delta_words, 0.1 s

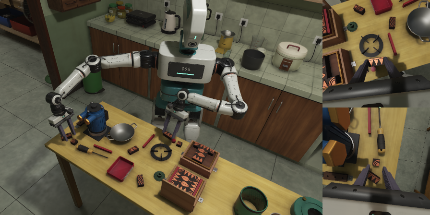R -468 1001 884, 15 98 -9, -51 0 -86, 47. L 112 972 913, -24 93 -29, -77 0 64, 59. Base. Camera 1056, 4 65 76, 100 -7 0

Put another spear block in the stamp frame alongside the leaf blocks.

R right 0 L right 13 up 11 near 14 cw 9 close 10 B500500500
